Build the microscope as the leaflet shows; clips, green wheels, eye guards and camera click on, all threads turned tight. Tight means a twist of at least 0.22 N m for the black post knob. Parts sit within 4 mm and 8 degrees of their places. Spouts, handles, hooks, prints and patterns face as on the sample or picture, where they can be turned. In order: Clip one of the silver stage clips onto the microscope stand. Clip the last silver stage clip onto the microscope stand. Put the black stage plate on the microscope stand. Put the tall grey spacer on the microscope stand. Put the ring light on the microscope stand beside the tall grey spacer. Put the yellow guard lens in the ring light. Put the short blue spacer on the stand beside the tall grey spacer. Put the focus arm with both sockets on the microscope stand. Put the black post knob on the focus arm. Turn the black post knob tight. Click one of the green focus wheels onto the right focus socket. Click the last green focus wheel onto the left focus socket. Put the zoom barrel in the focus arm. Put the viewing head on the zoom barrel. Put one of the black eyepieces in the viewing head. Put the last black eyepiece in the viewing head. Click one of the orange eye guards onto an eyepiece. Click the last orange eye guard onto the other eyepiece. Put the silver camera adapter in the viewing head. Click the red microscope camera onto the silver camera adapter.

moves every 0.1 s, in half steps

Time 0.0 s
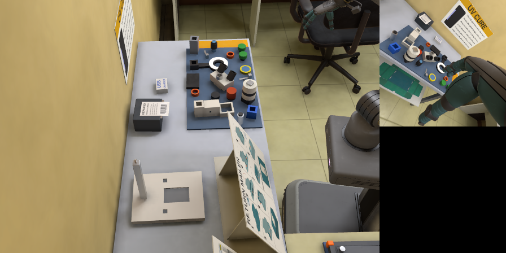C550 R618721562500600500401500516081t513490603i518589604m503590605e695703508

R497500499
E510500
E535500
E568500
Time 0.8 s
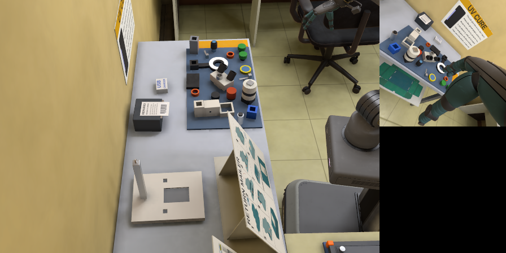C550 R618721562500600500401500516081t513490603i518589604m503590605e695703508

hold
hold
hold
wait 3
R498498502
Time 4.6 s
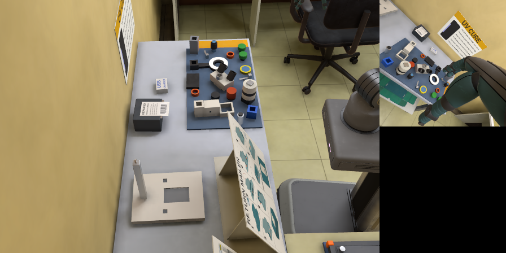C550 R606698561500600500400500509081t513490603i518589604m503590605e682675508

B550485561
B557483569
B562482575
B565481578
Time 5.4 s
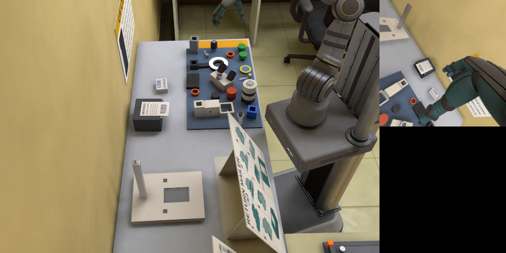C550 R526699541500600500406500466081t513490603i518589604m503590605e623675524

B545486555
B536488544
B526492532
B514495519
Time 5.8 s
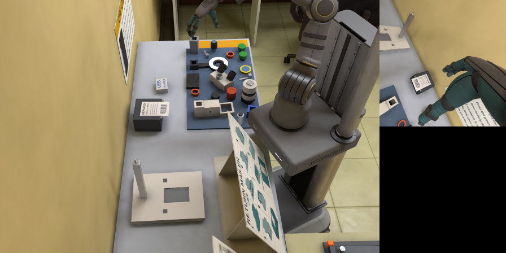C550 R507699529500600500411500455081t513490603i518589604m503590605e603675524

hold
hold
hold
hold
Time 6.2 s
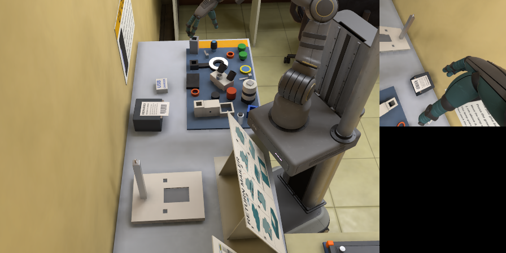C550 R508699529500600500411500455081t513490603i518589604m503590605e601675524

hold
E494501
E472504
E440509
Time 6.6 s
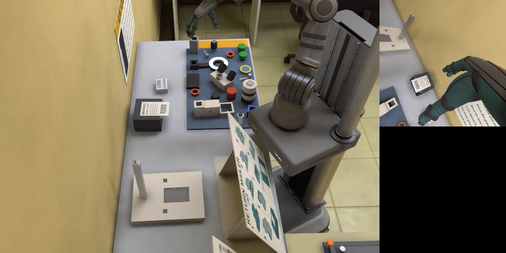C550 R507699529500600500411500455081t513490603i518589604m503590605e601675524

E406514
E380518
E368519
E373518
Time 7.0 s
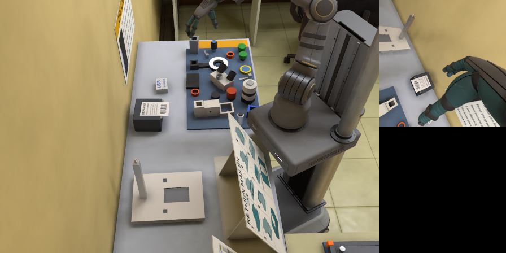C550 R507699529500600500411500455081t513490603i518589604m503590605e601675524

E395515
E429511
hold
hold
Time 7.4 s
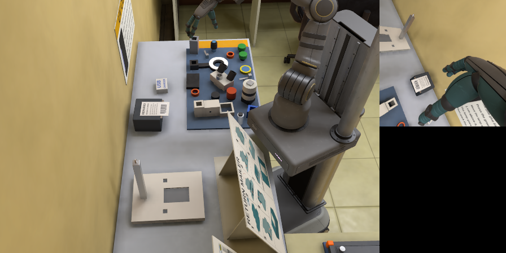C550 R507699529500600500411500455081t513490603i518589604m503590605e601675524

hold
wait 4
Rm500498500
Ri498500500m500483498
Ri496500500m500460486
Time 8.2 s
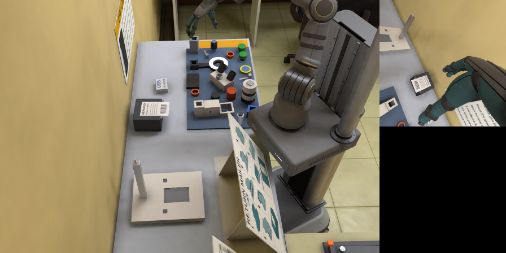C550 R507699529500600500411500455081t513490603i518589604m503585605e601675524

Ri495500500m501452466
Rm502465461
Rm502485470
hold
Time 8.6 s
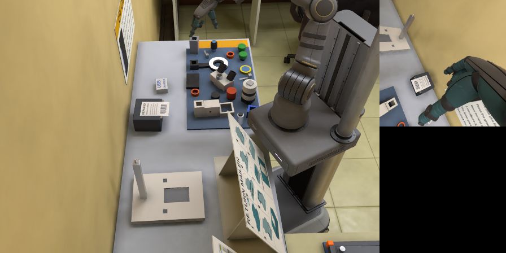C550 R507699529500600500411500455061t513490603i513588604m505538571e601675524

hold
R499496502501508498500t500501500i500499500
R497490505503516497500t500506501i500493501
R498482509505526494500t500512501i500488501
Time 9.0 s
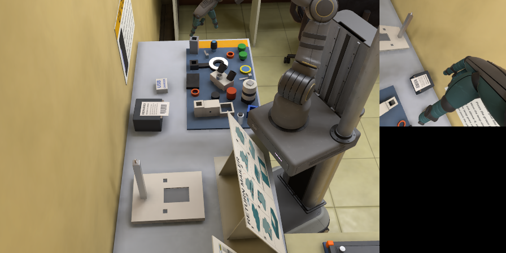C550 R508698529501600501409501458057t513491604i513583606m505537563e601674523

R497478511507534494500t500515501i500490500
R496476514506540492500t500513500
R494476514506544492500t500512500i500494499
R492478515507546494500t500513500i500491500
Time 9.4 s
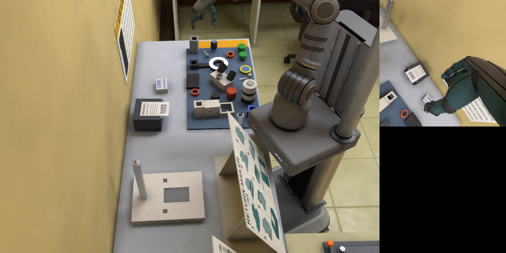C550 R507694532506600503402506480035t513507604i513573606m505537563e600671515

R489480513507546494500t500511500i500490500
R487482514507546496500t499500500i500499500
R485484513505544496500t501512498i501488498m500499499
R483488513506544498500t500499500i500496500m500499500
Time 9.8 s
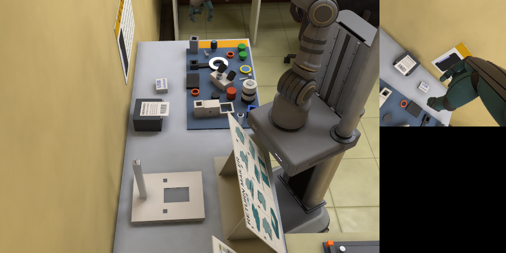C550 R506690534510599505401509509023t513515604i513564606m506537563e597667508

R481490514506546498500t500503500i500496500
R480494516506546498500t500513497i501486497m500500499
R480498516506546498500t500501500i499500500m500501500
R478500519506544500500i500502500
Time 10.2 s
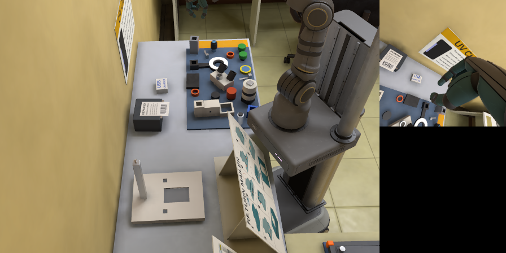C550 R503689537512599505408510537007t513525603i513553604m506536562e591665502

R478502519506546500500m500500501
R474504520507546502500t500496501
R475508522507546502500
R474510524505544503500
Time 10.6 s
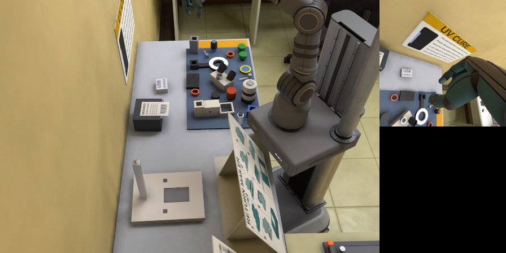C550 R499690541513599505422507562017t513519605i513560605m506537563e585664497

R474514526505544503500
R473518529506544505500
R471522531507546504500
R470526534508546506500
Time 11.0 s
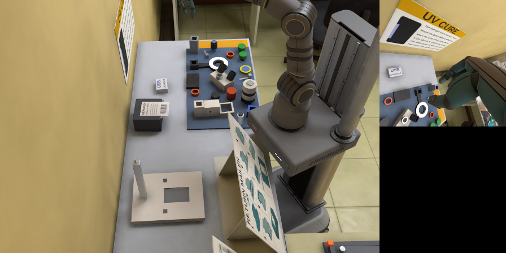C550 R494693546512599504442503582018t513518605i513560605m506537563e575665493

R471532537508546506500
R472536539507544509500
R475540543507544509500
R476544546507544509500
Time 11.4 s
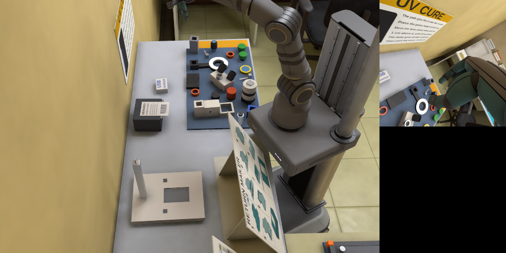C550 R489699553509599505468498595018t513518605i513560605m506537563e564668489

R476550548507544509500
R480554554507544509500
R483558555507544510500
R487562558507544510500
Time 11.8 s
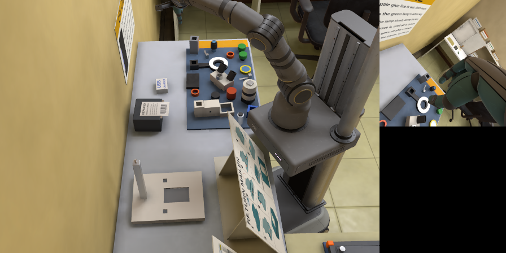C550 R486709562506600507495493600018t513518605i513560605m506537563e551674489

R491568561507544510500
R495572564508544512500
R500576565508542512500
R506578565508542512500
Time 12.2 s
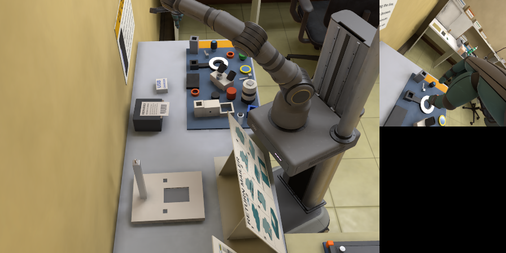C550 R484720572501599510520490597018t513518605i513560605m506537563e541682492

R511582566508544512500
R517584566508544512500
R521588565506544513500
R527588565506542515500
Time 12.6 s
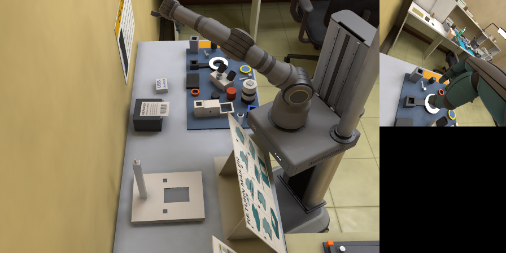C550 R487737586497599515549488586018t513518605i513560605m506537563e533692499

R531590564506542515500
R538590560508542514500
R541592557508544512500
R547592555508544512500
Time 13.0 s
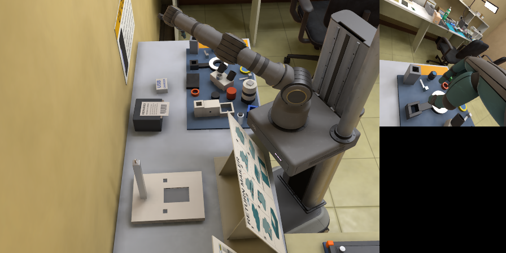C550 R493753597493598521571490569018t513518605i513560605m506537563e529702507

R551592554506542515500
R556592550506542515500
R559590545506542515500
R560588541508542512500
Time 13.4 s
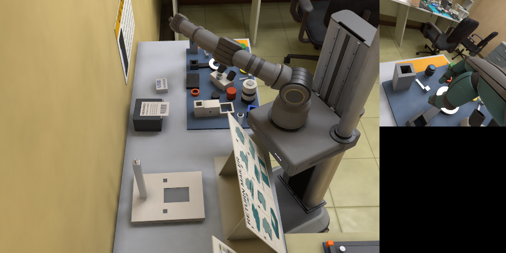C550 R503770607491596527588495547018t513518605i513560605m506537563e528712515

R558582535507540510500
R551574527507534509500
R542562521504526507500
R525548514504516505500
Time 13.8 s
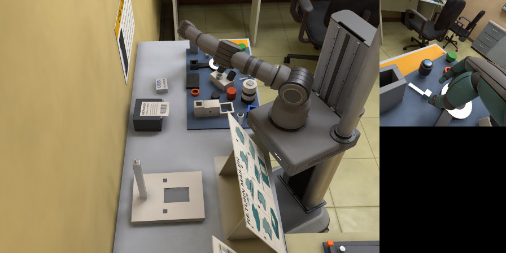C550 R512784613492594532596499527018t513518605i513560605m506537563e529720522

R510536507
R501520502
hold
hold
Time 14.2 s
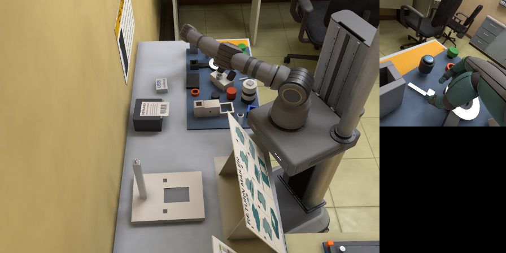C550 R514789614492594533597500524018t513518605i513560605m506537563e530724524

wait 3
R498498499
hold
hold
R499498498
hold
hold
R501510502
R501522504500502500500
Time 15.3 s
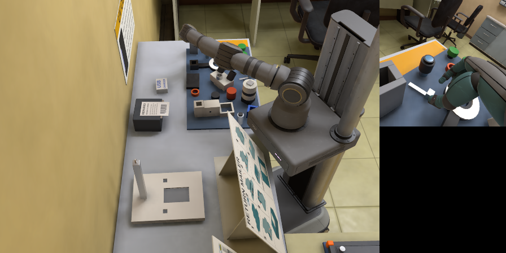C550 R514789614492594533597500524018t513518605i513560605m506537563e530724524

R502532506
R499534504
R499528504
R499520502
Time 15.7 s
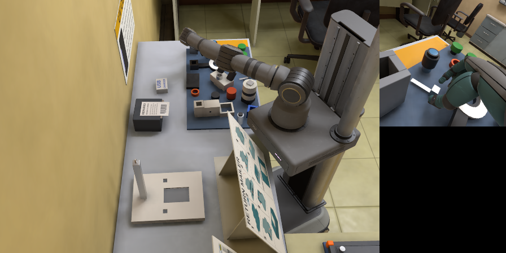C550 R514795615492594533597500523018t513518605i513560605m506537563e531729527

R499510502
hold
hold
Rt500504500i500498500
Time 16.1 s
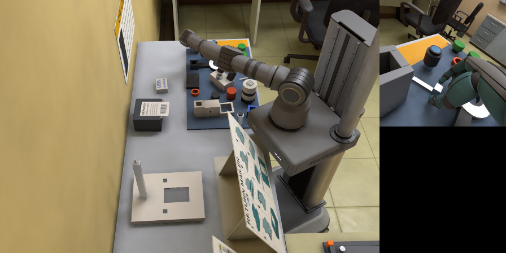C550 R514796616492594533597500523018t513518605i513560605m506537563e532730528

R499498498t500507500i500496500
hold
Rt500506500i500496500
Rt500505500i500496500
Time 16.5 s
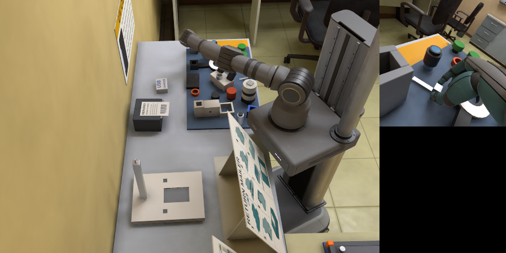C550 R514796615492594533597500523008t513525605i513556605m506536563e532730527

Rt500505500i500496500
Rt500505500i500496500
Rt500505500i500495500
Rt500503499i500497499
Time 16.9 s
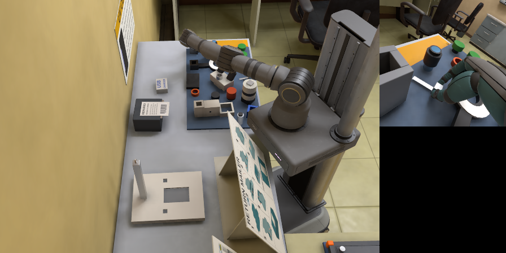C550 R514796615492594533597500523003t513529605i513553606m506536563e532730527

Rt501508497i501492497m500500498
Rt501513494i502487495m500500497
Rt501515494i502486495
Rm500500497
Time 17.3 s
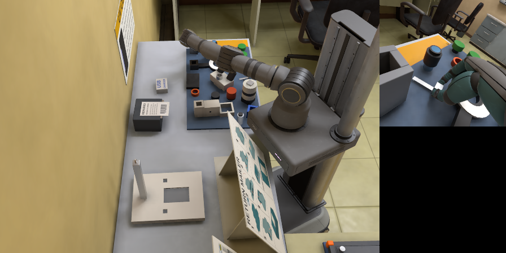C550 R514796615492594533597500523001t513530604i513552605m506537560e532730527

Rm500500497
hold
Rm500500497
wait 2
R499476498m500500498
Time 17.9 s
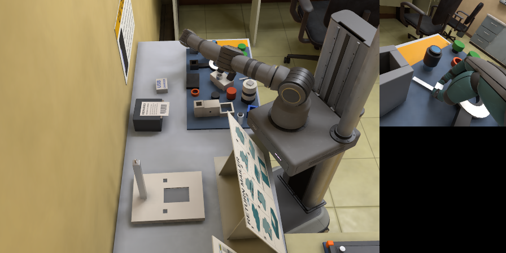C550 R514796615492594533597500523002t513530604i513552605m506537556e532730527

R501452496
R503416489496498501500
R501396481494492500500m500501498
R491386469487486498500
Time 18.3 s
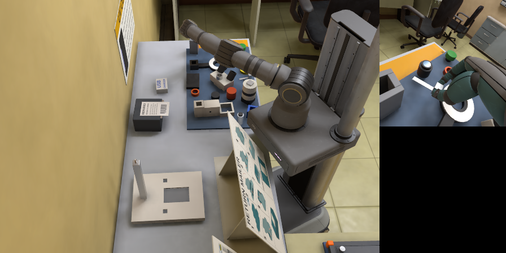C550 R514782613491595531597501526002t513530604i513552605m506537554e530720524

R476394461480478495500
R461424453476472495500
R454456449471468494500
R449482446471464494500
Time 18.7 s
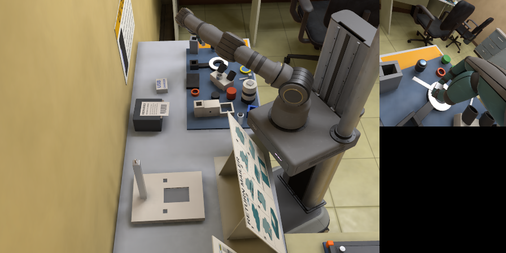C550 R508769606490598517592502539002t513530604i513552605m506538553e530710519

R450492448471464494500
R450500448472464496500
R451506445472464496500
R453510445472462496500
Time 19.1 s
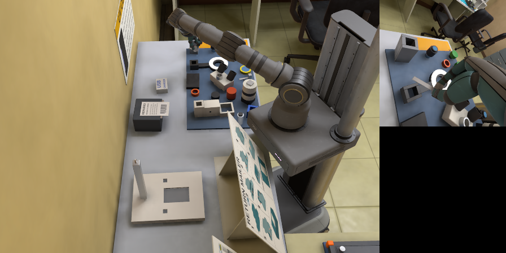C550 R498769594493600495579509560002t513530604i513552605m506538553e530708518

R455510444472462496500
R457508444472462498500
R459506443474462497500
R462504440474462497500
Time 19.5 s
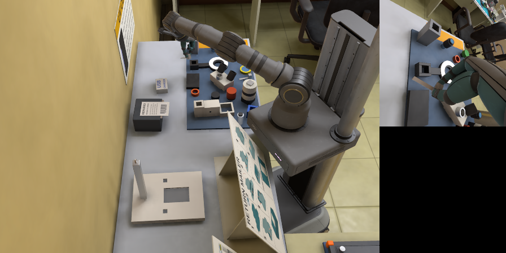C550 R491771584498597477563519575002t513530604i513552605m506538553e530707516

R464504440474462497500
R466502439474462497500
R466500439475462499500
R468496439475462499500
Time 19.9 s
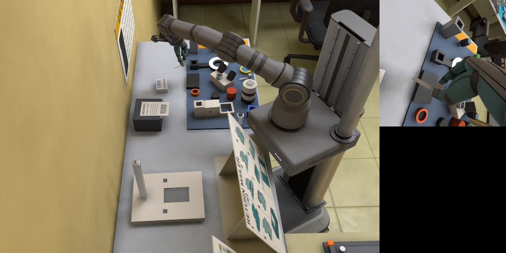C550 R485771572507592462544531584002t513530604i513552605m506538553e529706515

R469494436475460499500
R471494436475460499500
R472492437477460500500
R473492437477460500500
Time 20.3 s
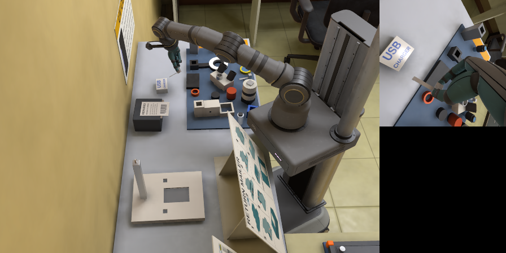C550 R481770562517587453525542587002t513530604i513552605m506538553e529705513

R473490437477460500500
R475490436478460502500
R476490438478460502500
R479492435478460502500
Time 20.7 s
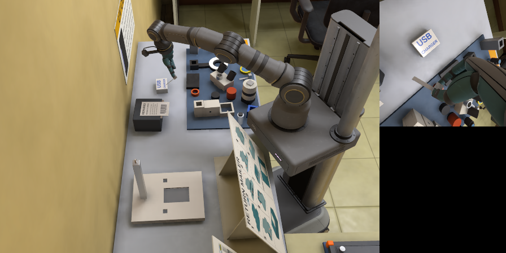C550 R476769551529580448503554584002t513530604i513552605m506538553e529703510

R480494437478460502500
R482496437478460502500
R482498437478460504500
R482500437478458504500
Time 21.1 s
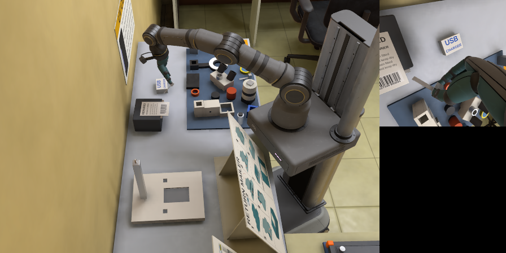C550 R473767538543572446479566572002t513530604i513552605m506538553e529703509

R484502436478458504500
R484504438478458504500
R486504437479460506500
R487506439479460506500
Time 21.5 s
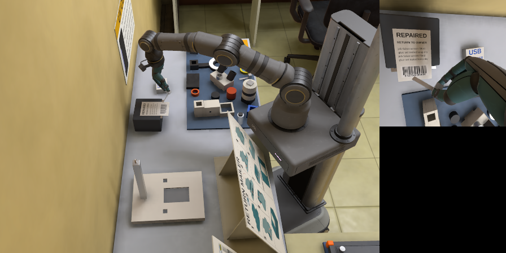C550 R471768527555567450460573555002t513530604i513552605m506538553e528703507

R489506439479460506500
R489506439479458506500
R491506438479460508500
R491508438481460507500
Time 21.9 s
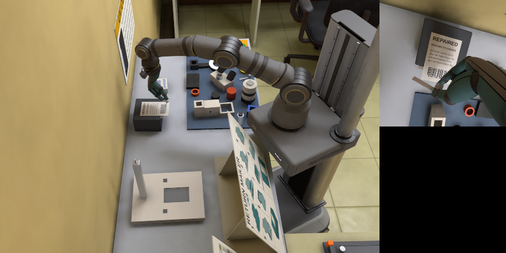C550 R469769516564564457446577533002t513530604i513552605m506538553e527703505

R493508440482460509500
R493510440480460510500
R493508440480460510500
R493510440480460510500
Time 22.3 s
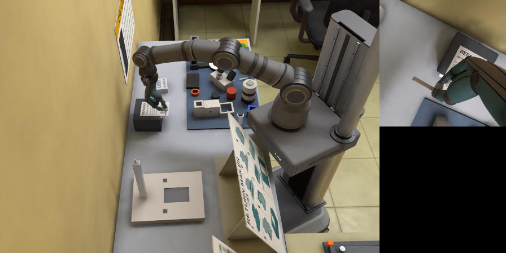C550 R468771505570563466436576509002t513530604i513552605m506538553e527704503

R495510441480458510500
R496512443480460510500
R498514442480460510500
R498514442481460512500
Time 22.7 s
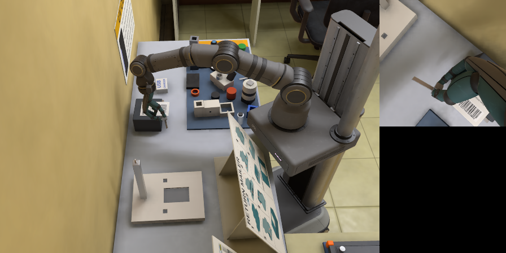C550 R467774495573564477432571482002t513530604i513552605m506538553e526705501

R498512442479460512500
R498512442479460514500
R500512442479460514500
R500514442481462514500
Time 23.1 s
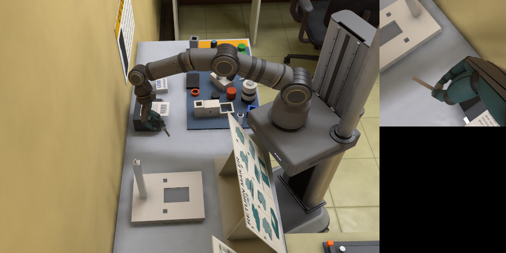C550 R467776486572567486434563460002t513530604i513552605m506538553e525707499

R502514443481462514500
R502512443479462514500
R502512443479460514500t501513496i502485495e494512481
R502512443479462514500
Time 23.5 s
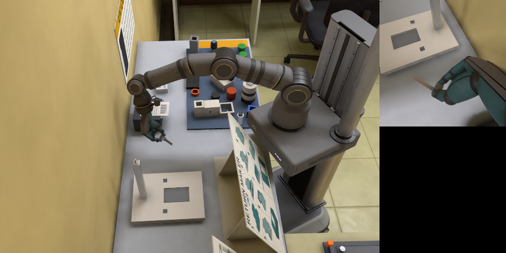C550 R467779475568573496443549434002t513530604i513551605m506538553e524709497

R503512445480462516500
R505510444478462517500
R507510444478462517500
R507510444478462517500
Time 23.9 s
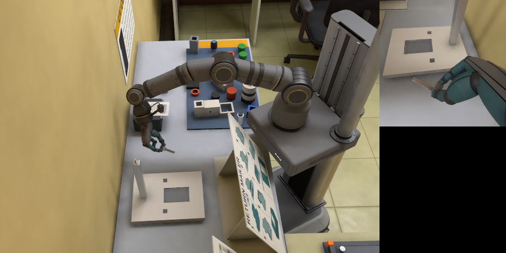C550 R468781465561580501456534417002t513530604i513551605m506538553e523711494

R507510444480464516500
R507510446478464519500
R507510444478464519500
R509510443478464519500
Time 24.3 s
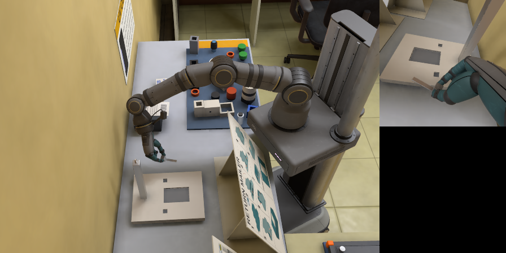C550 R469783455550586503474518405002t512530604i513551605m506538553e522713492

R507510446478464519500
R508512448478466517500
R506512450478468517500
R506512455482472516500
